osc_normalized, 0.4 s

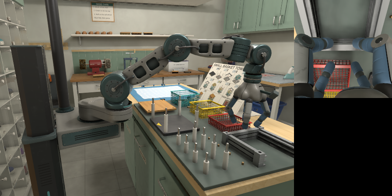R 575 -392 97, -1 3 -100, -62 78 3, 60, tips 0 -40 158, 39 0 158, 0 39 158, -39 0 157. Base. Camera -86 -868 391, 42 87 -26, 90 -43 -1

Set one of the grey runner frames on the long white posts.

[0.002, -0.002, -0.084, 0.007, -0.012, 0.002, 0.40, 0.000, 0.044, 0.000, -0.033, 0.000, 0.004, 0.000, -0.036, -0.003, 0.031, 0.000, 0.007, 0.000, 0.000, 0.000]
